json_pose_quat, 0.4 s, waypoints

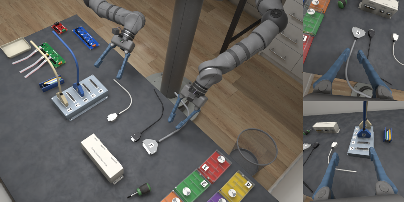R 523 -341 99, 77 -36 -53, -42 -91 0, 105. L 734 -23 76, 46 -39 -80, -60 -80 4, 26. Camera 1351 -134 1073, -58 0 -82, -11 99 8
{"right": {"position": [0.523, -0.341, 0.099], "rotation": [0.106, 0.855, -0.189, 0.472], "gripper": 0.105}, "left": {"position": [0.734, -0.023, 0.076], "rotation": [0.118, 0.901, -0.296, 0.295], "gripper": 0.026}}

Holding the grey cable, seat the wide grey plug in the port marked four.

{"right": {"position": [0.523, -0.341, 0.098]}, "left": {"position": [0.738, -0.017, 0.072], "rotation": [0.108, 0.891, -0.317, 0.306]}}
